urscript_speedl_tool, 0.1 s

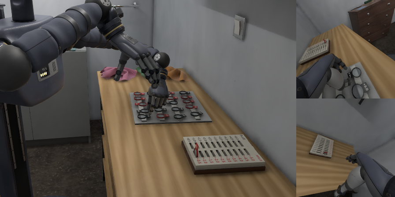R -26 312 866, 0 100 0, 96 0 -29, 96, tips 15 -12 123, 21 106 124, 4 106 125, -13 107 122, -28 104 102. L 22 578 1236, -27 96 -7, -18 3 98, 17, tips 15 -24 124, 15 -69 126, 7 -43 74, -10 -40 66, -22 -39 60. Base. Camera 627, 1 39 92, 100 -3 0

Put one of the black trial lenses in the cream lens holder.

speedl(in_tool([0.000, 0.000, 0.000, 0.00, 0.00, 0.00]), a=5) # right
rq_move(0) # right
set_thumb([0.000, 0.000, 0.000]) # right
set_index([0.000, 0.000, 0.000]) # right
set_middle([0.000, 0.000, 0.000]) # right
set_ring([0.000, 0.000, 0.000]) # right
set_little([0.000, 0.000, 0.000]) # right
speedl(in_tool([-0.021, 0.000, 0.088, -0.01, 0.06, 0.00]), a=5) # left
rq_move(209) # left
set_thumb([0.000, 0.000, 0.000]) # left
set_index([0.000, 0.000, 0.000]) # left
set_middle([0.000, 0.000, 0.000]) # left
set_ring([0.000, 0.000, 0.000]) # left
set_little([0.000, 0.000, 0.000]) # left
set_base([0.000, 0.000, 0.00])
